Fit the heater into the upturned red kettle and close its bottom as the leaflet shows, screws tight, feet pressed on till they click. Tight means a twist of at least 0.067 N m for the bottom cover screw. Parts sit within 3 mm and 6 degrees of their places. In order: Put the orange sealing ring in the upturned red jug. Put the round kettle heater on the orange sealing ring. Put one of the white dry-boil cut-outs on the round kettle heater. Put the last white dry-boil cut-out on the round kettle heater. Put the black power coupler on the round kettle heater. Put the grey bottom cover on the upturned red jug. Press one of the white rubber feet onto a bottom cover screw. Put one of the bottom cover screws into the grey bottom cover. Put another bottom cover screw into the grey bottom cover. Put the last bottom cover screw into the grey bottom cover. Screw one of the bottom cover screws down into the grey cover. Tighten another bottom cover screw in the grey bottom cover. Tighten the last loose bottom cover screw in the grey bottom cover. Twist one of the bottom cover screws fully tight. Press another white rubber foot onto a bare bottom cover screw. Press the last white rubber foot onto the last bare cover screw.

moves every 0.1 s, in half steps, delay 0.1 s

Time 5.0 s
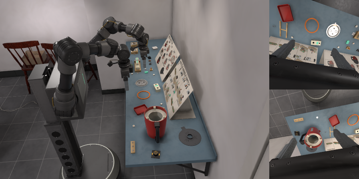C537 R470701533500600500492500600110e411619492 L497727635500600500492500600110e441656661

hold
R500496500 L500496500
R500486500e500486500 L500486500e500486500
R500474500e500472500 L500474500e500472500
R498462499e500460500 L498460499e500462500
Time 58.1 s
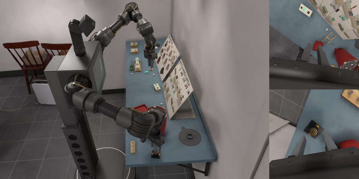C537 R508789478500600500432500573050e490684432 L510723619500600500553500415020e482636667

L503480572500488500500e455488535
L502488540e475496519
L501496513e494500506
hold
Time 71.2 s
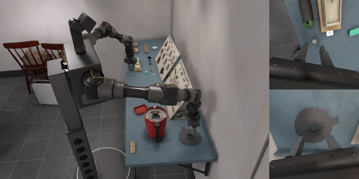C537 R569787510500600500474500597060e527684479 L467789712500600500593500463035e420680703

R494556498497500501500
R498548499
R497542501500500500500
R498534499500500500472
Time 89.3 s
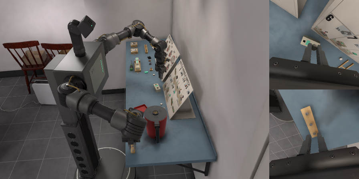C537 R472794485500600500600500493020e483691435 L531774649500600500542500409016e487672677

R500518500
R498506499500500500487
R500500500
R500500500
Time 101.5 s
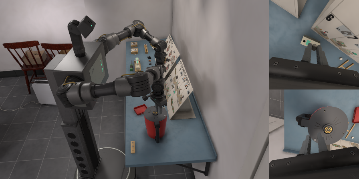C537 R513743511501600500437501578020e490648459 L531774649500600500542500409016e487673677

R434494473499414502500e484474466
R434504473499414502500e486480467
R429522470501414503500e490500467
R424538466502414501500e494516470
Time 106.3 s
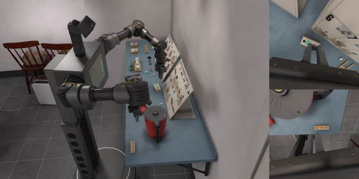C537 R484750508500600500539500408008e490653454 L531774649500600500542500409016e487672677

R538458547500410500500e501462539
R540466548500410500500e501468542
R540474548500410500500e502476544
R540484548502410501500e502482547
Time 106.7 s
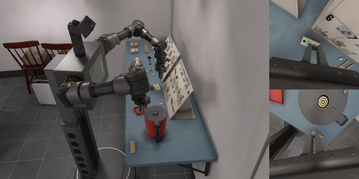C537 R491743517500600500584500445008e490647461 L531774649500600500542500409016e487673677

R538492547503410499500
R538500547501410498500
R540504548501410498500
R543506550500410500500
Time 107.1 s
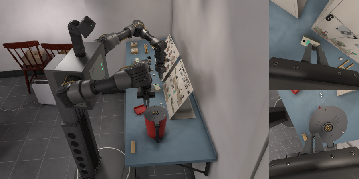C537 R501742529500600500599500517008e491644475 L531774649500600500542500409016e487673677

R543508550500410500500
R541512551501410498500
R535518545501418498500
R524530528501448498500
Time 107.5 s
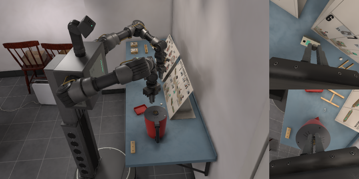C537 R509744538499600500574500568008e491644485 L531774649500600500542500409016e487673677

R511536512
R503526502
R500510500500500500500
hold
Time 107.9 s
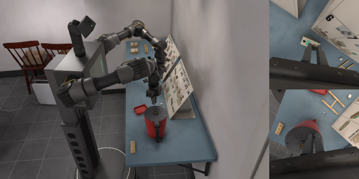C537 R511750541500600500562500578008e491648491 L531774649500600500542500409016e487673677

hold
hold
R501504498
R502508497
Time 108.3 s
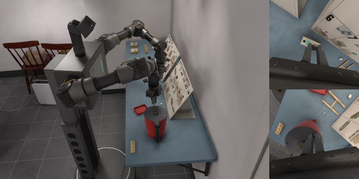C537 R511750541500600500562500578008e491649491 L531774649500600500542500409016e487673677

R501510498
R500510500
R500510500
R498510499
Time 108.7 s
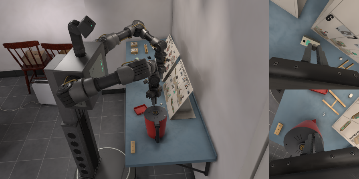C537 R511752541499600500562500578008e492650491 L531774649500600500542500409016e487673677

R499510497
R499510497
R500510500501500498500
R499510502
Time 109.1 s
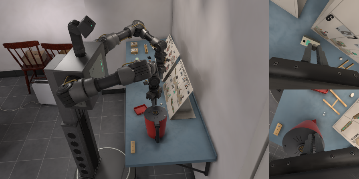C537 R511754541500600500562500578008e492652491 L531774649500600500542500409016e487673677

R500510500
R500510500
hold
hold
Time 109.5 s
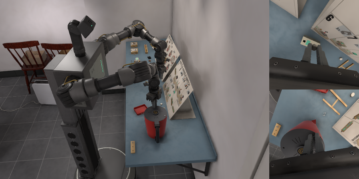C537 R511756541500600500562500578008e492653491 L531774649500600500542500409016e487673677

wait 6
R498500499500544500500
R498500499500588500500
R500500500500606500500
R500502500500608500500
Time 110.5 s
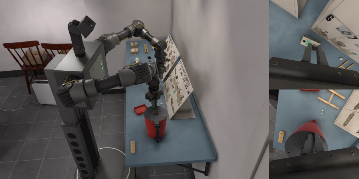C537 R511756541500600500583499555008e493655490 L531774649500600500542500409016e487673677

R500502500500610500500
R500502500500610500500
R500502500502608501500
R500502500502606501500e502510494
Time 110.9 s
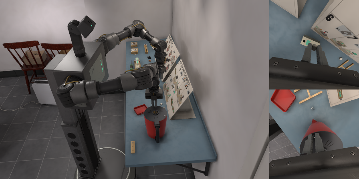C537 R511756541500600500595500468008e494663487 L531774649500600500542500409016e487673677

R500502500500608500500
R500502500500608500500e499498504
R500502500500608500500
R500502500500608500500e499500504
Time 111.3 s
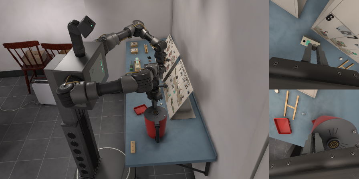C537 R511756541500600500543500410008e495664487 L531774649500600500542500409016e487672677

R500502500500608500500e500502500
R500502500500608500500e499494502
R500502500500608500500
R500502500500608500500e500500500
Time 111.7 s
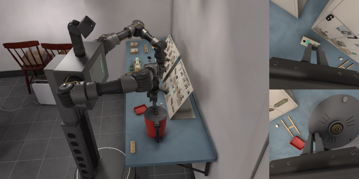C537 R511756541500600500465500406008e495664487 L531774649500600500542500409016e487673677

R500502500500608500500e500496500
R500502500500608500500e500496500
R500502500500608500500e501506498
R500502500500608500500e500500500
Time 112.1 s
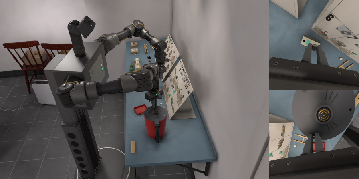C537 R511756541500600500409500459008e495664487 L531774649500600500542500409016e487672677

R500502500500608500500e500500500
R500502500500608500500e500500500
R500502500502608501500e501504496
R500502500502608501500e501500496
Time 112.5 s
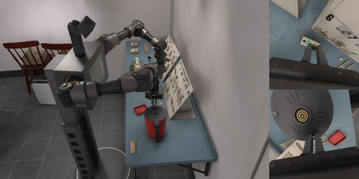C537 R511756541500600500407500538008e494663487 L531774649500600500542500409016e487673677

R500502500500608500500
R500502500500600500511
R500502500500564500500
R500502500500524500500
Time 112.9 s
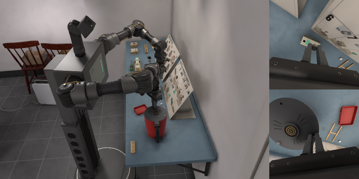C537 R511756541500600500452500588008e495666487 L531774649500600500542500409016e487673677

hold
hold
hold
R499466497e497458498
